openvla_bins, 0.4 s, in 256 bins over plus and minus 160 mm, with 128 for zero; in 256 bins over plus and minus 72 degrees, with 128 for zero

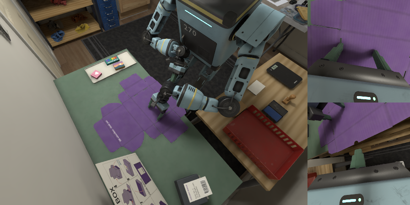R 124 -137 1011, -30 89 34, -55 -46 70, 0. L 3 59 928, -34 63 70, -57 -73 37, 90. Base. Camera 857, 4 -48 -87

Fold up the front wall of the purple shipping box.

128 128 128 128 128 128 0 144 129 128 128 128 128 209 128 128 128
